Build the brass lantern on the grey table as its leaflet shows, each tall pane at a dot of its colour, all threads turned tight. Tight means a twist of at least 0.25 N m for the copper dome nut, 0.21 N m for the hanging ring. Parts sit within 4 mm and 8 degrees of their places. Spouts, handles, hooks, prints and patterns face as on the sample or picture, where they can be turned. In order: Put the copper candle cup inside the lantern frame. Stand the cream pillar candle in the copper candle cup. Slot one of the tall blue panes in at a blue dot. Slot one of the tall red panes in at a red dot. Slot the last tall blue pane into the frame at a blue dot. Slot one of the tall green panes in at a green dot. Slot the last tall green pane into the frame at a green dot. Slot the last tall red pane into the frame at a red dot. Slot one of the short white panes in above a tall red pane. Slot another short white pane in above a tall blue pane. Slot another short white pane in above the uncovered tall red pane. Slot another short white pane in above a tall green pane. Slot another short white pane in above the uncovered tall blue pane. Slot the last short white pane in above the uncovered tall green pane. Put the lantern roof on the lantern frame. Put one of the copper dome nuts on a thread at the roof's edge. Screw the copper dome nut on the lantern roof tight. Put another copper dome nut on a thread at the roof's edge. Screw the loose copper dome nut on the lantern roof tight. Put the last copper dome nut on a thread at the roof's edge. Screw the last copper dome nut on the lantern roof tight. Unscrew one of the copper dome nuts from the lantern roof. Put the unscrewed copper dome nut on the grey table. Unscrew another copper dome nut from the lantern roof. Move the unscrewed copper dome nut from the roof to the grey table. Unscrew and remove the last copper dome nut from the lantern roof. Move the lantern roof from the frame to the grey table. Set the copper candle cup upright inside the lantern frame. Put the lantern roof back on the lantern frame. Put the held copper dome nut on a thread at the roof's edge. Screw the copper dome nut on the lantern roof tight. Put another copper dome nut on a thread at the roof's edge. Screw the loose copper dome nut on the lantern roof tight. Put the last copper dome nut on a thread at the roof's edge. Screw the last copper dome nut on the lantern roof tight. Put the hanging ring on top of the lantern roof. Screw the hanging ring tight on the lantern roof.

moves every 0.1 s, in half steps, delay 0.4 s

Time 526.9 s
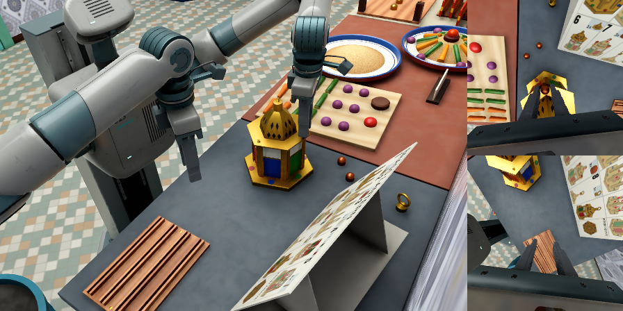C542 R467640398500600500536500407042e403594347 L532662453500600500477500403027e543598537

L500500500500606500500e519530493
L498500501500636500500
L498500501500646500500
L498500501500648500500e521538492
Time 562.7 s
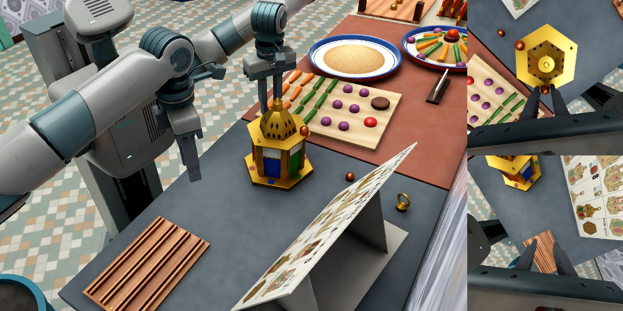C542 R467640398500600500536500407042e403594347 L512662476500600500412500452027e542604554

L498498499500628500500
L498498499500636500500e518528489
L498498499500638500493
L498498499500636500504e518528489
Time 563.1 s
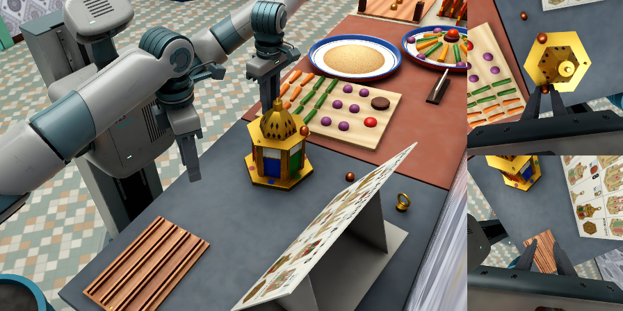C542 R467640398500600500536500407042e403594347 L512662476500600500428500431022e541601555

L498498499500630500500
L498498499500594500500
hold
hold
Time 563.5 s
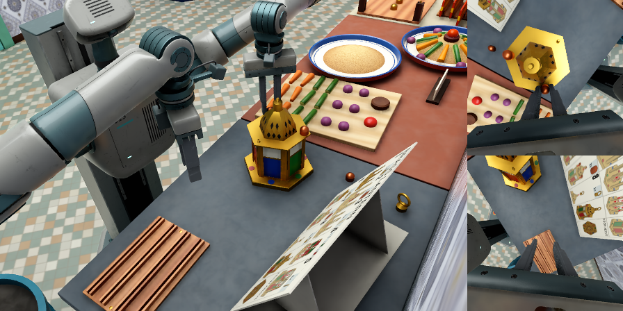C542 R467640398500600500536500407042e403594347 L512662476500600500400500500022e544606553

hold
hold
hold
hold
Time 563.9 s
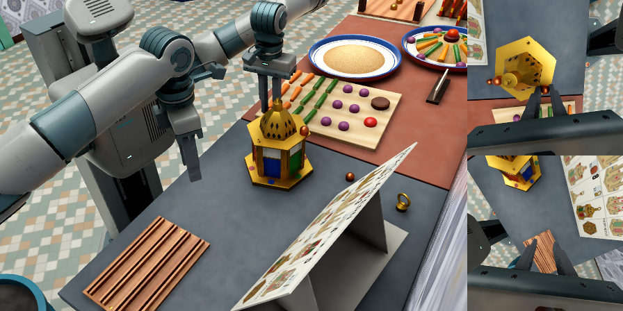C542 R467640398500600500536500407042e403594347 L512662476500600500413500548022e546610551

hold
L498498499500456500510
L498498499500412500505e490480509
L498498501500378500500
L496498501500366500500
L496498501500364500500e482470511
L498498501500364500500
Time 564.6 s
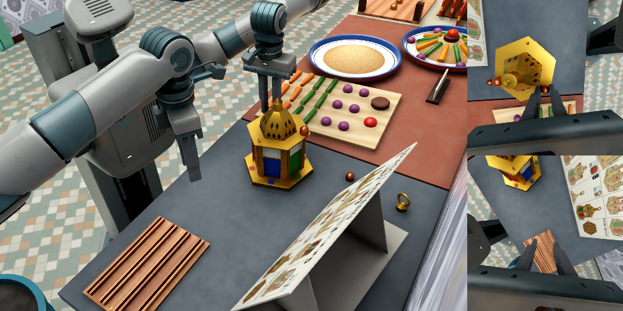C542 R467640398500600500536500407042e403594347 L512662476500600500408500540032e545609552

L498498501499364498500
L498498501499378498500e483472507
L498498501499452498500
L498498501500540500489
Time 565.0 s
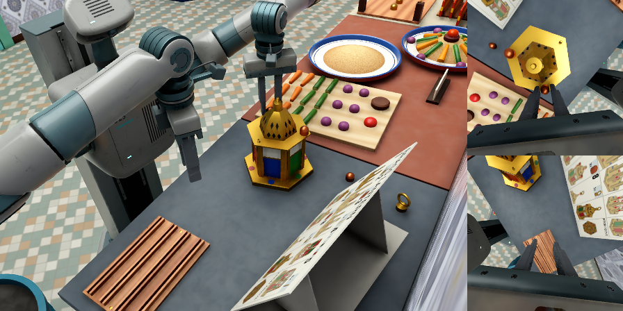C542 R467640398500600500536500407042e403594347 L512662476500600500403500476027e543605553

L498498501500608500500e516524489
L498500501500638500500
L498500499500646500500
L498500499500648500500e520534484
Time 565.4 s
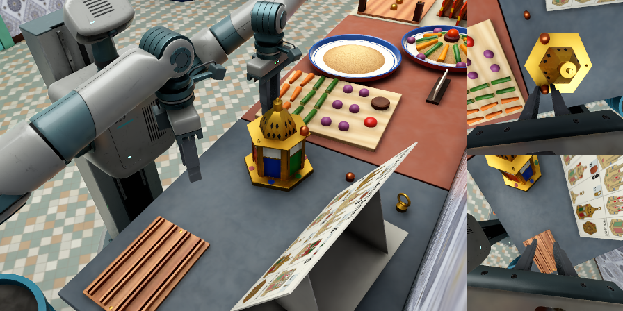C542 R467640398500600500536500407042e403594347 L512662476500600500438500421027e540601555

L498498499500646500493
L498498499500632500500e514524492
L498498501500554500500
L498498499500464500510
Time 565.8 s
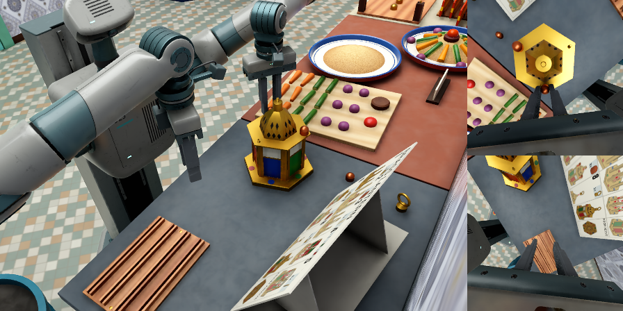C542 R467640398500600500536500407042e403594347 L512662476500600500403500476023e543605553

L498498501500394500505
L498498501500364500500e486474508
L498498501500356500500
L496498501500354500500e480466512
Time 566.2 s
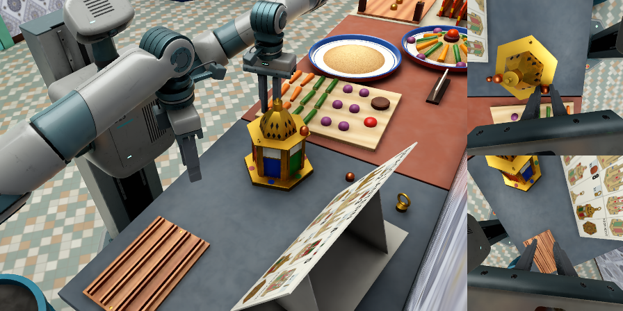C542 R467640398500600500536500407042e403594347 L512662476500600500411500546023e545609552

L496498501500352500500
L498498501499368498500
L498498501499446498500e492488502
L498498499499536498488
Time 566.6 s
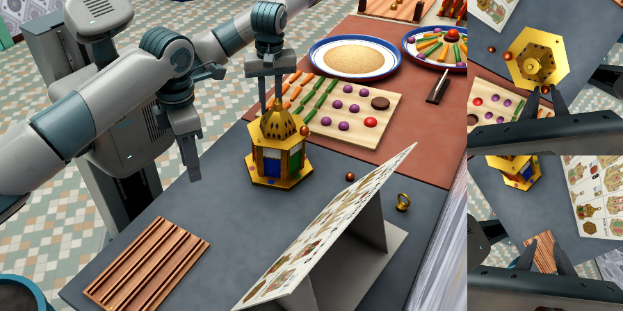C542 R467640398500600500536500407042e403594347 L512662476500600500402500482028e543605553

L498498501500606500500e514522492
L498500501500636500500
L498498499500646500500
L498498499500648500500e520532488
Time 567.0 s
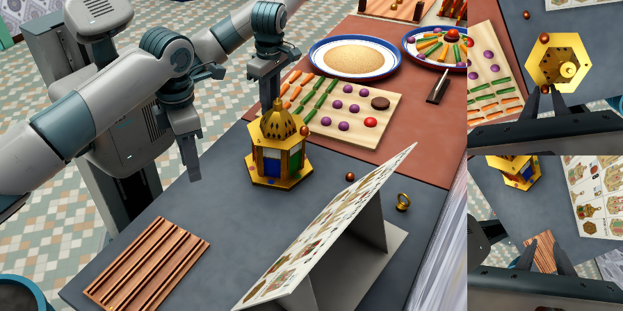C542 R467640398500600500536500407042e403594347 L512662476500600500436500423028e541601555

L498498499500648500500
L498498499500632500500
L498498501500554500500e507514496
L498498499500464500510
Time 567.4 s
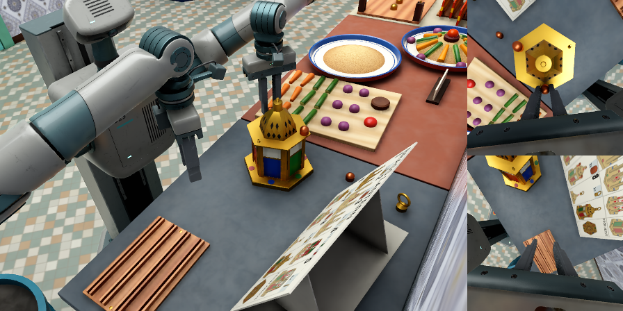C542 R467640398500600500536500407042e403594347 L512662476500600500403500476022e543605553

L498498501500392500505e486474510
L498498501500364500500
L496498501500356500500
L496498501500354500500e482470511
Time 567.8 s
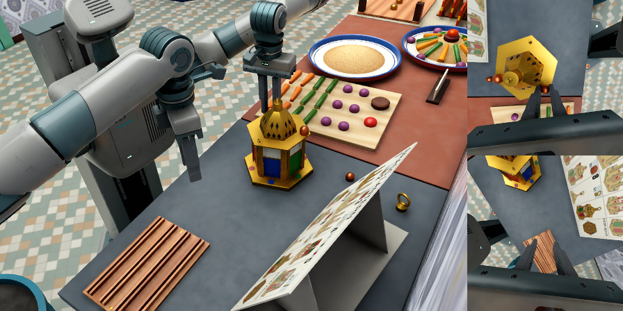C542 R467640398500600500536500407042e403594347 L512662476500600500411500546022e546609552

L498498501500352500500
L498498501500368500500
L498498501499444498500e493486504
L498498499499530498489
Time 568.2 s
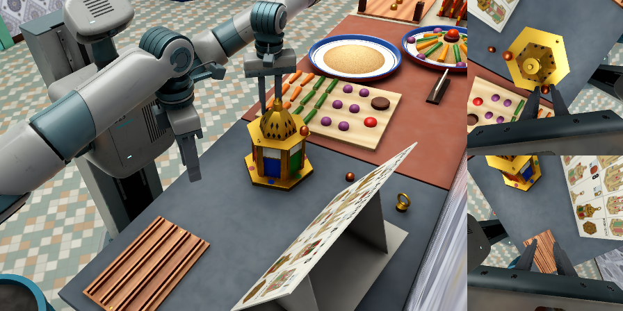C542 R467640398500600500536500407042e403594347 L512662476500600500402500482027e543605553

L498498501499598498500
L498500499500626500500e520530488
L498498499500636500500
L498498499500638500493e518530489
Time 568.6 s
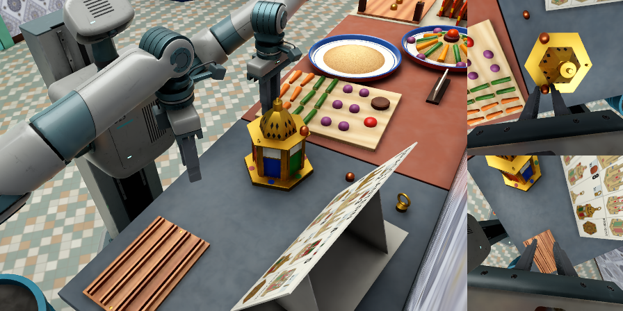C542 R467640398500600500536500407042e403594347 L512662476500600500438500422027e541601555

L498498501500638500504
L498498501500630500500e516528489
L498498501500594500500
hold
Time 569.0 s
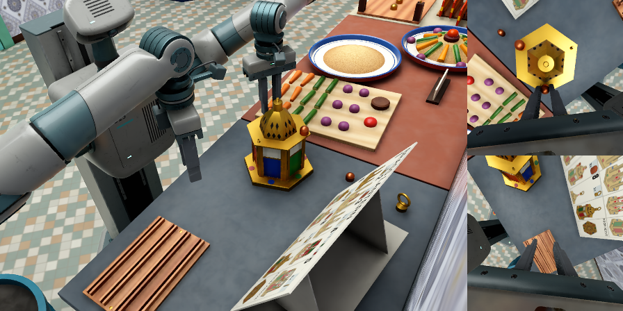C542 R467640398500600500536500407042e403594347 L512662476500600500404500471022e543605554

hold
hold
hold
hold
